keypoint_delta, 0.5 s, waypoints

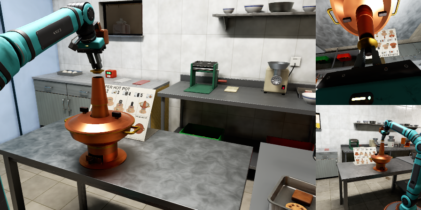R -262 147 1070, 12 91 39, -96 0 29, 18. Camera 591, 0 29 96, 100 0 0

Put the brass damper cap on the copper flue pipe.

R500517500482500506517500495
